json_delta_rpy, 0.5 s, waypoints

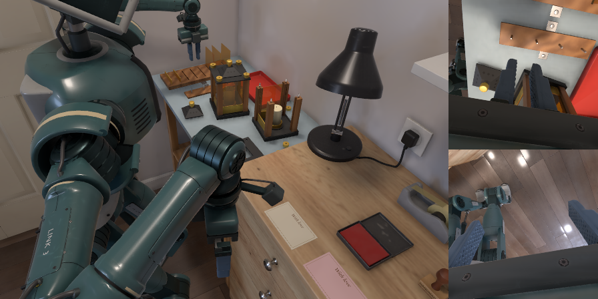R 269 -349 1075, 0 -1 -100, 0 -100 1, 110. L 277 602 953, 1 1 -100, 96 28 1, 18. Base. Camera 236 -692 1597, 9 74 -67, 99 -13 0

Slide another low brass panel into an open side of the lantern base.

{"right": {"position": {"x": 0.1, "y": 0.1, "z": 0.0}}, "left": {"position": {"x": -79.6, "y": 106.6, "z": -89.1}, "rotation": {"roll": 0.7, "pitch": -0.2, "yaw": 2.3}}, "base": {"forward": 0.1, "left": 0.0, "turn_left": 0.0}}
